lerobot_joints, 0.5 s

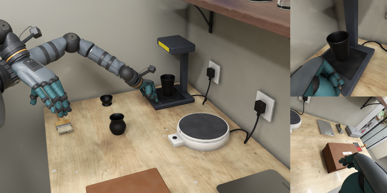R joints 127 13 -82 102 -89 98 -91, 380 43 1181, 0 0 -100, 100 0 0, 96, tips 15 -12 123, 21 106 124, 4 106 125, -13 107 122, -28 104 102. L joints -51 107 18 77 58 -51 133, 432 618 918, 41 9 -91, 20 -98 0, 0, tips 21 -45 80, 17 -49 125, 6 -44 74, -10 -41 66, -22 -39 60. Torso joints 733. Camera 927 -467 1561, -40 79 -46, 90 43 -4
{"right_j1.pos": 126.5, "right_j2.pos": 13.1, "right_j3.pos": -82.0, "right_j4.pos": 102.2, "right_j5.pos": -88.9, "right_j6.pos": 97.8, "right_j7.pos": -90.8, "right_grip.pos": 100, "right_thumb_x.pos": 14.9, "right_thumb_y.pos": -12.0, "right_thumb_z.pos": 123.1, "right_index_x.pos": 21.1, "right_index_y.pos": 105.6, "right_index_z.pos": 124.2, "right_middle_x.pos": 3.9, "right_middle_y.pos": 106.3, "right_middle_z.pos": 125.3, "right_ring_x.pos": -12.6, "right_ring_y.pos": 106.7, "right_ring_z.pos": 121.6, "right_little_x.pos": -28.2, "right_little_y.pos": 104.3, "right_little_z.pos": 102.2, "left_j1.pos": -50.8, "left_j2.pos": 106.9, "left_j3.pos": 17.7, "left_j4.pos": 77.1, "left_j5.pos": 57.7, "left_j6.pos": -51.5, "left_j7.pos": 132.9, "left_grip.pos": 0, "left_thumb_x.pos": 21.1, "left_thumb_y.pos": -44.6, "left_thumb_z.pos": 80.5, "left_index_x.pos": 17.1, "left_index_y.pos": -48.6, "left_index_z.pos": 124.6, "left_middle_x.pos": 5.8, "left_middle_y.pos": -43.5, "left_middle_z.pos": 74.4, "left_ring_x.pos": -10.0, "left_ring_y.pos": -40.5, "left_ring_z.pos": 66.0, "left_little_x.pos": -22.4, "left_little_y.pos": -39.0, "left_little_z.pos": 60.2, "t1.pos": 733.5}

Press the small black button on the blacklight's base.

{"right_j1.pos": 126.5, "right_j2.pos": 13.0, "right_j3.pos": -82.1, "right_j4.pos": 102.0, "right_j5.pos": -88.9, "right_j6.pos": 97.7, "right_j7.pos": -91.0, "right_grip.pos": 100, "right_thumb_x.pos": 14.9, "right_thumb_y.pos": -12.0, "right_thumb_z.pos": 123.1, "right_index_x.pos": 21.1, "right_index_y.pos": 105.6, "right_index_z.pos": 124.3, "right_middle_x.pos": 3.9, "right_middle_y.pos": 106.3, "right_middle_z.pos": 125.3, "right_ring_x.pos": -12.6, "right_ring_y.pos": 106.7, "right_ring_z.pos": 121.6, "right_little_x.pos": -28.2, "right_little_y.pos": 104.3, "right_little_z.pos": 102.2, "left_j1.pos": -52.9, "left_j2.pos": 107.6, "left_j3.pos": 18.0, "left_j4.pos": 76.4, "left_j5.pos": 57.9, "left_j6.pos": -50.3, "left_j7.pos": 134.1, "left_grip.pos": 0, "left_thumb_x.pos": 21.1, "left_thumb_y.pos": -43.9, "left_thumb_z.pos": 80.9, "left_index_x.pos": 17.3, "left_index_y.pos": -47.9, "left_index_z.pos": 125.2, "left_middle_x.pos": 5.8, "left_middle_y.pos": -43.7, "left_middle_z.pos": 74.0, "left_ring_x.pos": -10.1, "left_ring_y.pos": -40.5, "left_ring_z.pos": 65.9, "left_little_x.pos": -22.0, "left_little_y.pos": -38.9, "left_little_z.pos": 60.8, "t1.pos": 733.4}
